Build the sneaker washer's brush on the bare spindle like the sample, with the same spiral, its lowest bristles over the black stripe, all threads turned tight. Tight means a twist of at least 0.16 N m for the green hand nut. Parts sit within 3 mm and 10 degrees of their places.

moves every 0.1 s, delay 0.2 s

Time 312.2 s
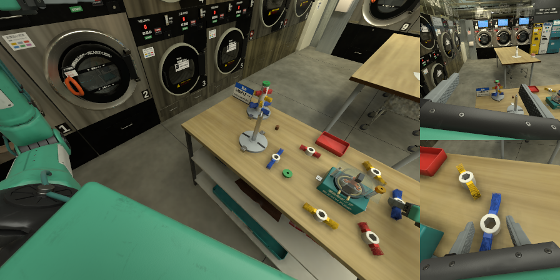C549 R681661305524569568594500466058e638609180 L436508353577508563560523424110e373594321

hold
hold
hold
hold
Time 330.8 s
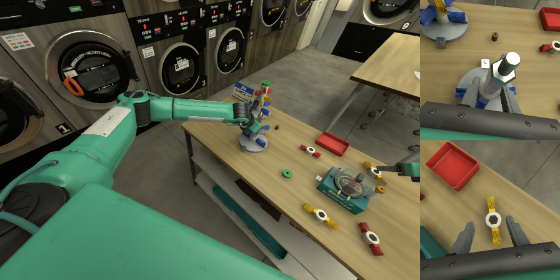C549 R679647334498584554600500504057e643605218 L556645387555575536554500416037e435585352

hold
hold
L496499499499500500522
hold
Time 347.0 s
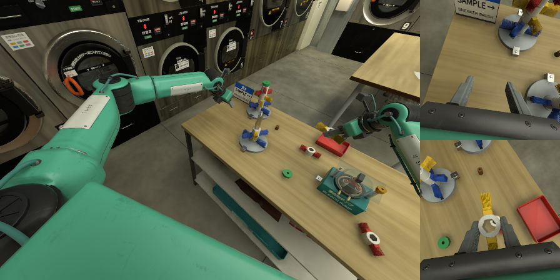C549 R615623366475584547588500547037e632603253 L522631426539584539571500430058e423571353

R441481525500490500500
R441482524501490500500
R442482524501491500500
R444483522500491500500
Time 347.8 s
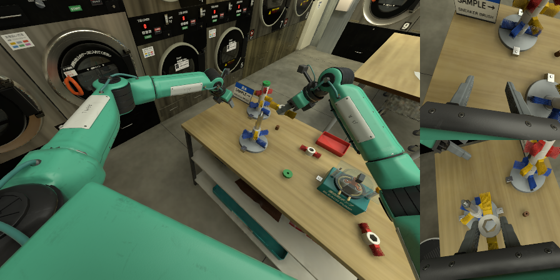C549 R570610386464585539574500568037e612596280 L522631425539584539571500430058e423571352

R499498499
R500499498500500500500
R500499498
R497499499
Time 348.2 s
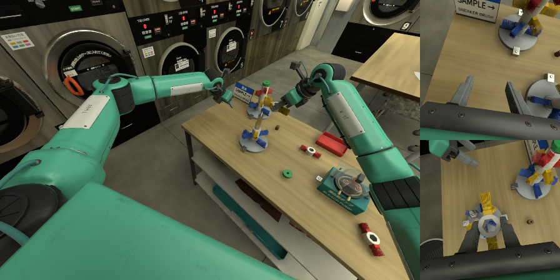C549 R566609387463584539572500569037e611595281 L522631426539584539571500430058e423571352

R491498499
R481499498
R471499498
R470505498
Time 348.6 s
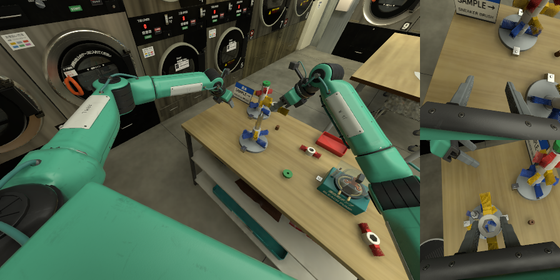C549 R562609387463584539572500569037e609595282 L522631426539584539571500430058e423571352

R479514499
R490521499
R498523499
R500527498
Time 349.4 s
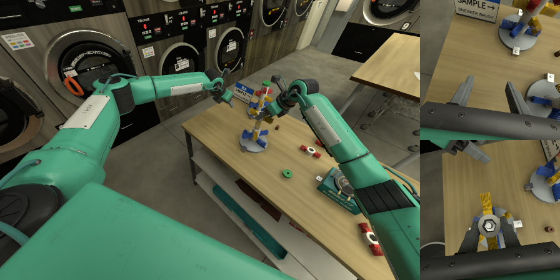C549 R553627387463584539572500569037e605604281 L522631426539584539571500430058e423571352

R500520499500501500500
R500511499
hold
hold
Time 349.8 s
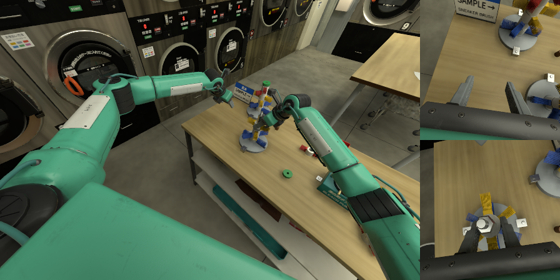C549 R553636387463584539573500569037e603609279 L522631426539584539571500430058e423571352

hold
R500499499500500500521
hold
hold
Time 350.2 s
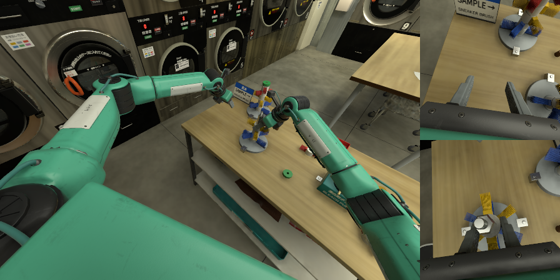C549 R553637387463584539573500569042e603609279 L522631426539584539571500430058e423571352

hold
R502495497
R505490494
R515484489500498500500
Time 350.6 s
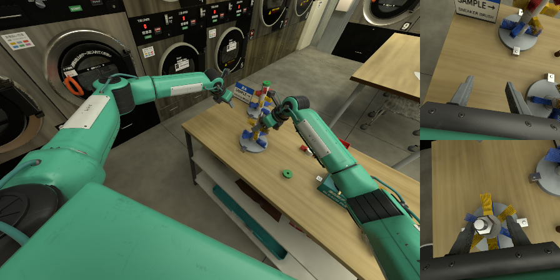C549 R553637387463584539573500569058e603609279 L522631426539584539571500430058e423571352

R528481484500496500500
R542486481500494500500
R552499482500492500500
R557511483500491500500
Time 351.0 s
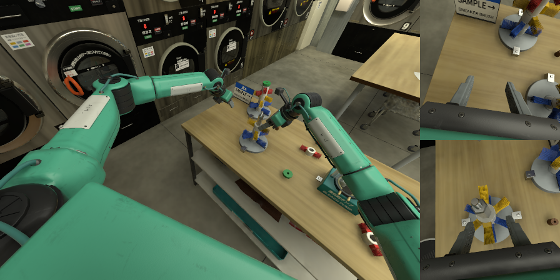C549 R564631382461585537569500572058e612607274 L522631426539584539571500430058e423571352

R558515485500491500500e518500483
R558516485500490500500e515499486
R557516484500490499500e513497489
R558516484500490499500
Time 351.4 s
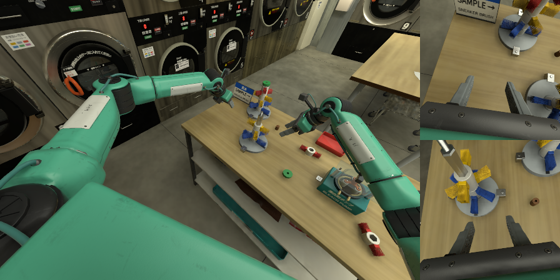C549 R588636375457584531559500581058e620606266 L522631426539584539571500430058e423571352

R558516485500490499500
R556515486500490500500
R552514486500491500500
R543511488500493499500
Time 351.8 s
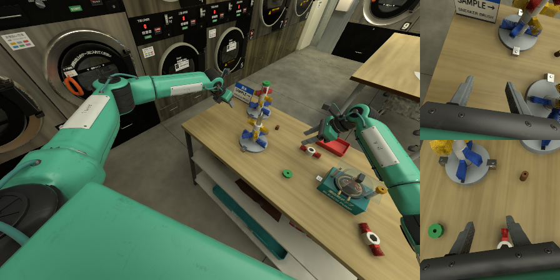C549 R614644369452585524545500589058e625603263 L522631426539584539571500430058e423571352

R529508491500495499500
R515504495500497499500
R506501497
hold
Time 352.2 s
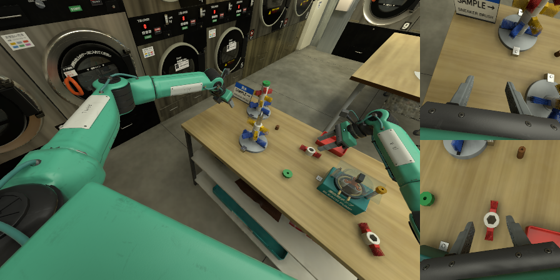C549 R625647366451585521539500592058e626599264 L522631426539584539571500430058e423571352

R499499499500500500500
hold
hold
R498504499500499500500
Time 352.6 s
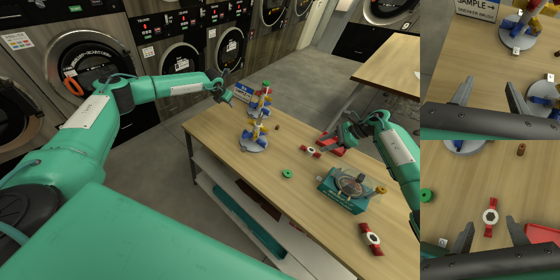C549 R626647366451585520539500592058e626599264 L522631426539584539571500430058e423571352

R496510500
R493519501500498500500
R491524502500497500500
R491525502
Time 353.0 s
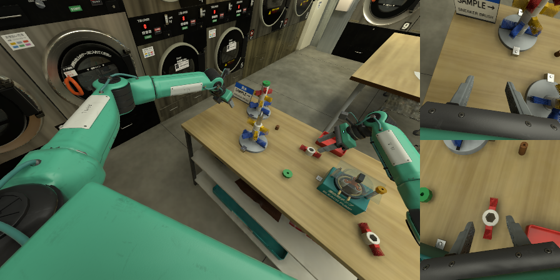C549 R624651366451585520537500593058e624600266 L522631426539584539571500430058e423571353

R491522502
R493517501
R494512500
hold
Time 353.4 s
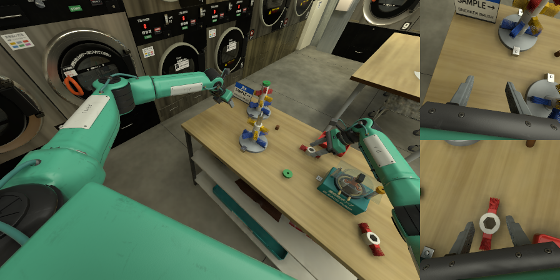C549 R621661368450585518536501593058e620603268 L522631426539584539571500430058e423571352

R499501499
hold
hold
R499499498
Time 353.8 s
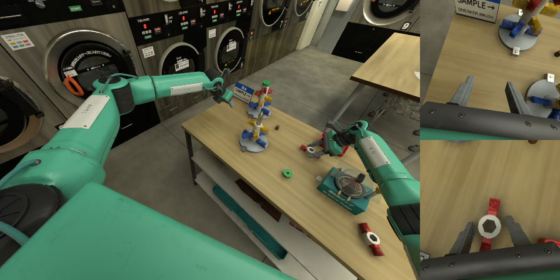C549 R620663368451585519536500593058e620603269 L522631426539584539571500430058e423571352

hold
R499499498500500500460
R499498499500500500460
R499498499500500500460
R500499499501500500463
R500499498
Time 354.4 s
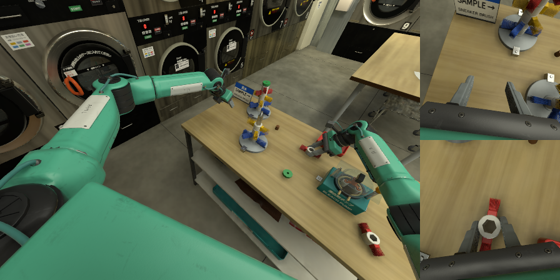C549 R620663368451585518536500593037e620603269 L522631426539584539571500430058e423571352

hold
R499495501
R498489505500501500500
R497476511500505500500
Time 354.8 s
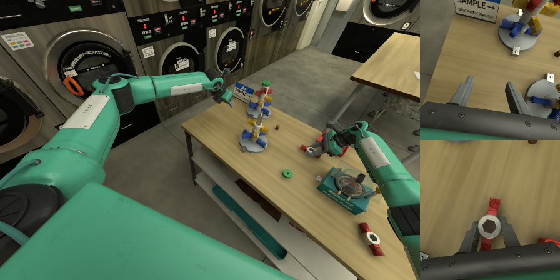C549 R620663368450585519536500593036e620603269 L522631426539584539571500430058e423571353

R498462517500510500500
R500451522500517500500e501486507
R503447524500524500500
R502448525500529500500
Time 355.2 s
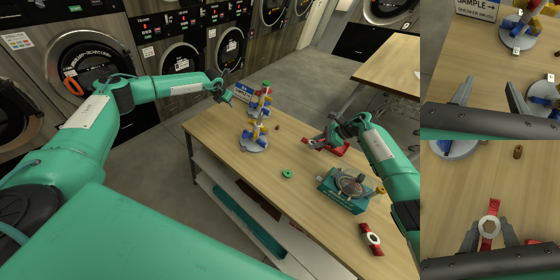C549 R620649375454585525548500588036e621599270 L522631425539584539571500430058e423571352

R498452527500530500500
R492458533500530500500
R488463540500531500500
R482467545500531500500
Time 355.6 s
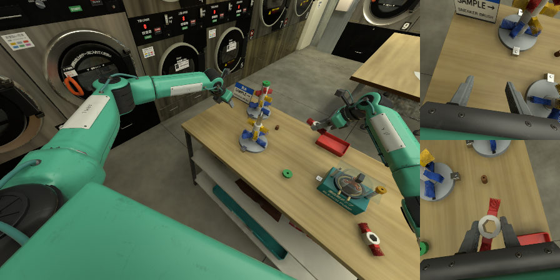C549 R620630388468585542580500560036e622594273 L522631426539584539571500430058e423571353

R477471547500531500500
R470474544500531500500
R462476536500531500500
R455478522500530500500e464488525
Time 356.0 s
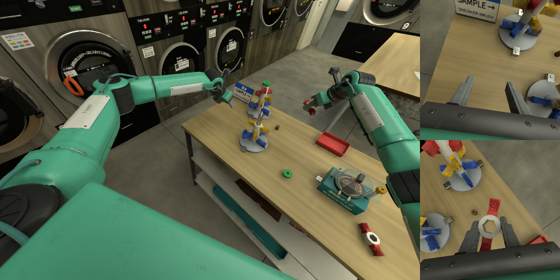C549 R611618407489585551598500520036e611584286 L522631425539584539571500430058e423571352

R450480505500530500500e472497517
R448484487500529500500e482505509
R449487473500527500500
R452490463500525500500
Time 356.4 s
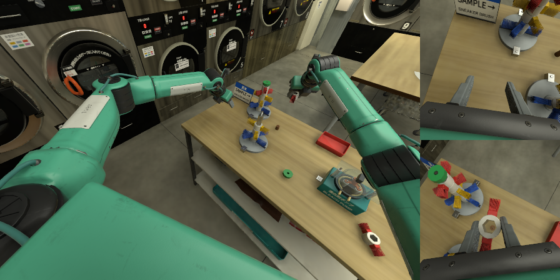C549 R588609409515585551596500473036e601582292 L522631425539584539571500430058e423571352

R455492456499524501500e495508500
R457495452499523501500e501495501
R458497449499523501500e506479503
R460500449499523501500e503472506
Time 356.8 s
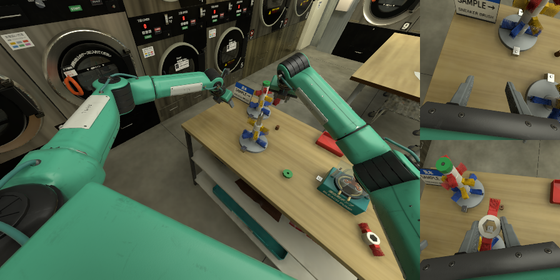C549 R571606395529584545584500446036e601584292 L522631425539584539571500430058e423571352

R463503452498523501500e495472509
R468505462498521501500e489476510
R476505475498516501500e485481511
R486504487498510501500e489488507
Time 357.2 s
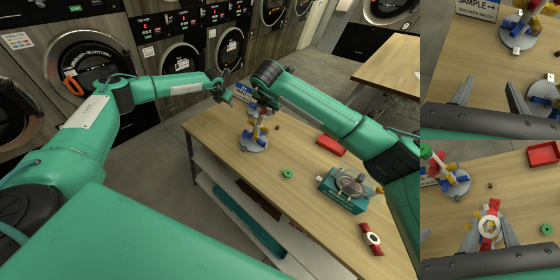C549 R556607377541584534563501422036e601574294 L522631426539584539571500430058e423571352

hold
R500500498500501500500
hold
R500499498500500500500
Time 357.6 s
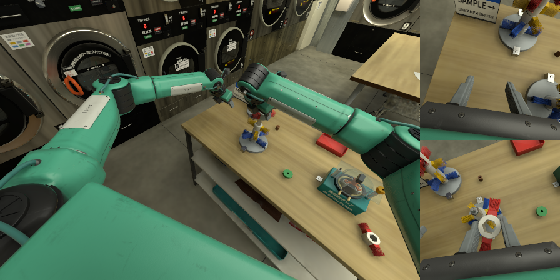C549 R552608374544585529556500417036e598570296 L522631425539584539571500430058e423571352

R501499502e497496502
R503499509e496489503
R505500519e490486506
R508501529
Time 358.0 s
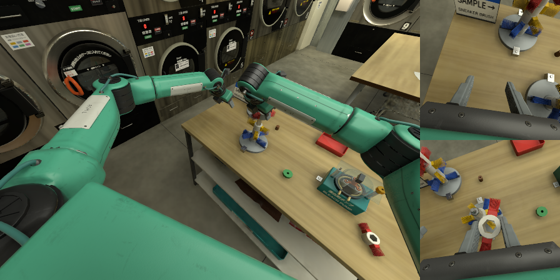C549 R553608376544585529556500417036e597568297 L522631426539584539571500430058e423571352

R508507528
R506516519
R503522508
R501525501
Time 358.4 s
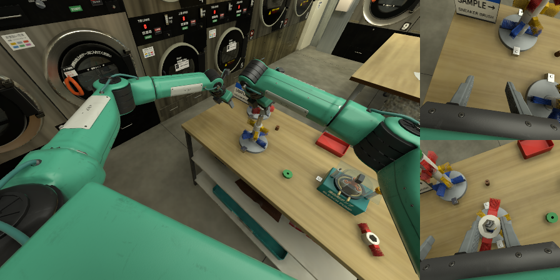C549 R556614387544585529556499417036e592567299 L522632425539584539571500430058e423571352

R501527499
R499531498
R499529499
R499520499
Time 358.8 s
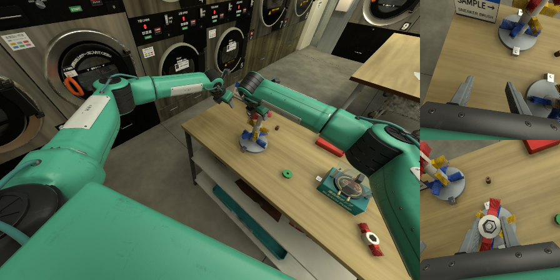C549 R556624387544585529556500417036e591573299 L522631426539584539571500430058e423571352

R499511498
R500504498
hold
hold
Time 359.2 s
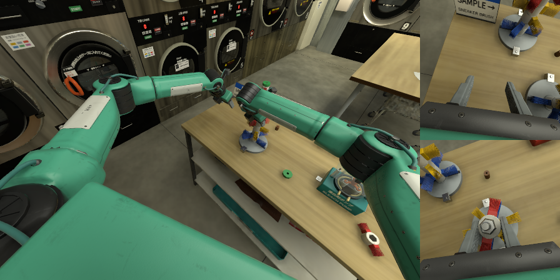C549 R556630387544585529556500417036e590577298 L522631425539584539571500430058e423571352

R499499498500500501521
hold
R500499499
R501499499
R499495497
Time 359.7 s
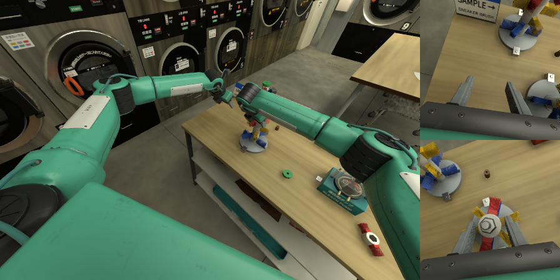C549 R556630387544585529556500417057e590577298 L522631425539584539571500430058e423571352

R496488495
R490477491500499500500
R483465487500498500500
R485461478500495500500
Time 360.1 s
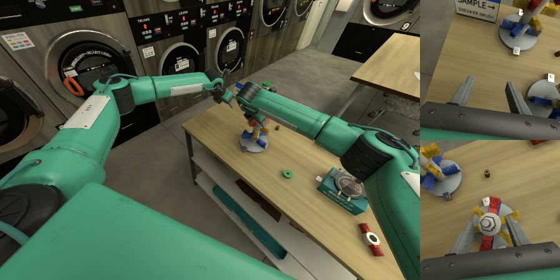C549 R554628386544585529556500417057e591575298 L522631425539584539571500430058e423571352

R496467467500491500500
R513481457499488501500
R528496452499488501500
R537508450499488501500
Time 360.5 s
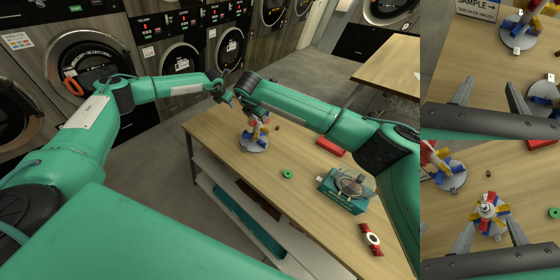C549 R551613374539585534565500424057e602569295 L522631425539584539571500430058e424571352

R539514449499489501500
R539515450499489501500
R540516451499489500500
R540517451498489500500
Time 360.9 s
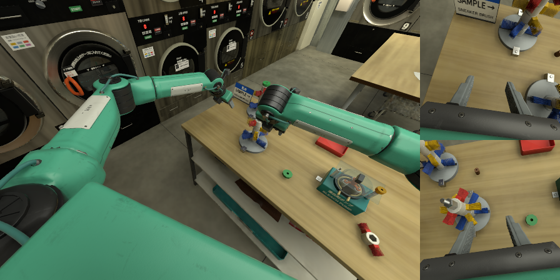C549 R564617356533586539576501435057e624573278 L522631426539584539571500430058e423571352

R540518451498490500500e543503443
R540517452499490501500e539500439
R539517452499490501500
R539517452499489500500
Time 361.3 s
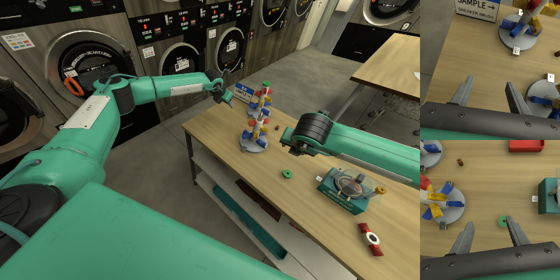C549 R582625334525587543586500449057e642574254 L522631426539584539571500430058e423571353

R539517452499489500500
R539516453499490500500
R539516453499490500500e513489426
R538517453499490500500
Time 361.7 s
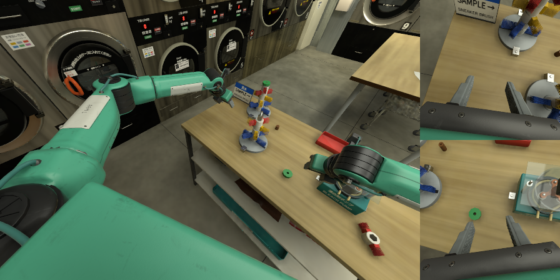C549 R597631317519588545592500461057e653573223 L522631426539584539571500430058e423571353

R538516453499490500500
R538516452499490500500
R539516453499489500500
R537516454499490500500
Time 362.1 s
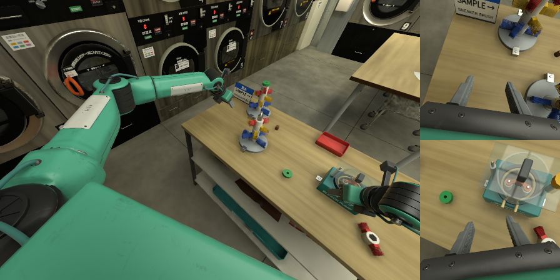C549 R615639295511588546597500477057e654567192 L522631426539584539571500430058e423571353

R536515456499490500500
R529512464499492500500
R520509475499495500500
R510505487499497500500
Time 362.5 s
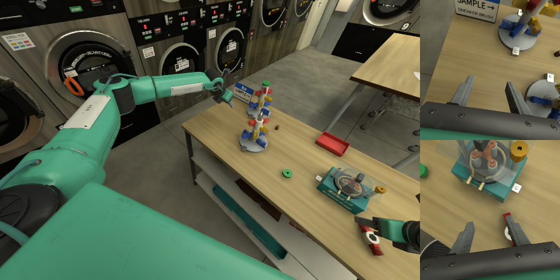C549 R629645279505589546599500489057e648560169 L522631426539584539571500430058e423571353

R504501494
hold
hold
hold
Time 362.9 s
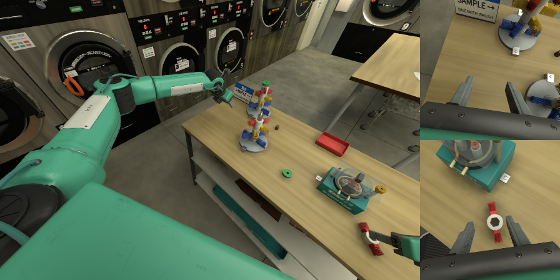C549 R633647274503589545600500493057e647558166 L522631426539584539571500430058e423571353

R500504497
R502511495500499500500
R504519494
R504523496
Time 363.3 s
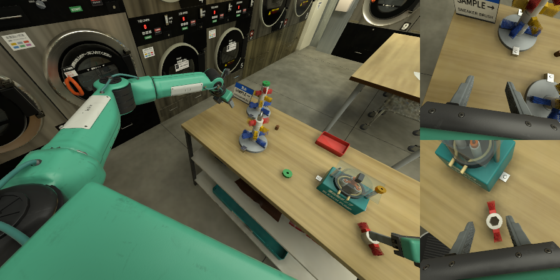C549 R633649273503589545600500493057e647558166 L522631426539584539571500430058e423571353

R502524501
R500522505
R499518506
R499513505
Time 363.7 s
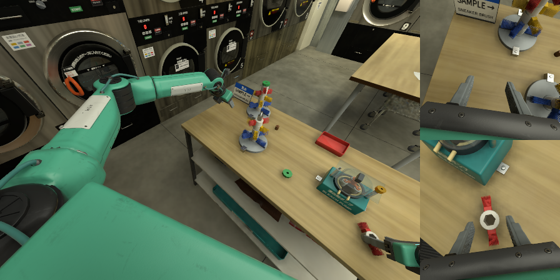C549 R635659273502589545600500494057e649561170 L522631426539584539571500430058e423571353

R499507502
hold
hold
hold
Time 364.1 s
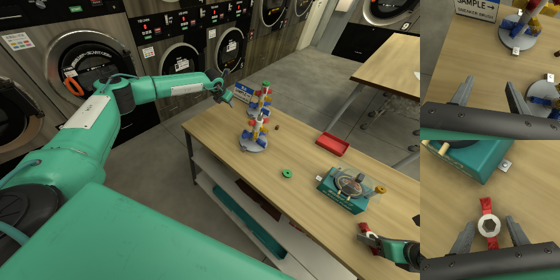C549 R635663274502589545600500494057e650563173 L522631426539584539571500430058e423571353

R499499500500499499460
R499499500500499500460
R499499499500500500460
R499499499500500500463
hold
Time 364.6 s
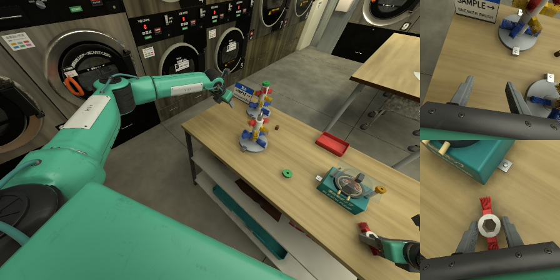C549 R635663274502589545600500495037e650563173 L522631426539584539571500430058e423571353

hold
R499494500
R499487499
R500474499500501500500
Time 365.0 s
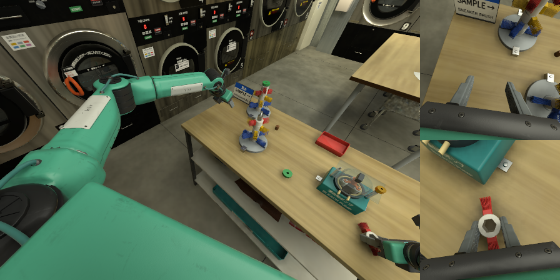C549 R635663274502589545600500495037e650563173 L522631426539584539571500430058e423571353

R499459499501502500500
R497447502501502500500
R495441505500502499500
R490445516500503500500
